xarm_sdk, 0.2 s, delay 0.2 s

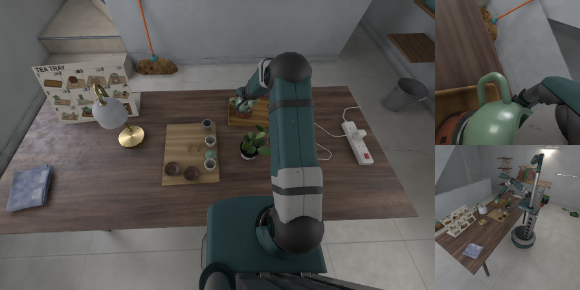R 714 30 86, 12 -26 -96, 92 40 0, 96, tips 15 -12 123, 21 106 124, 5 106 125. Base. Head 0 60. Camera 7 173 848, 50 0 -87, 0 -100 0
arm.set_servo_cartesian([714.4, 29.9, 86.2, 179.8, 16.8, 113.5])
arm.set_gripper_position(850)
arm.move_thumb(15.0, -12.2, 123.0)
arm.move_index(21.0, 106.4, 124.0)
arm.move_middle(4.6, 106.2, 125.0)
base.move(0.0, 0.0, 0.0)
head.move(0.1, 60.0)

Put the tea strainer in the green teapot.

arm.set_servo_cartesian([714.0, 29.9, 122.9, 179.8, 16.9, 113.4])
arm.move_thumb(14.9, -13.1, 122.8)
arm.move_index(21.3, 106.8, 123.6)
arm.move_middle(4.6, 106.3, 124.9)
base.move(0.1, 0.0, 0.0)
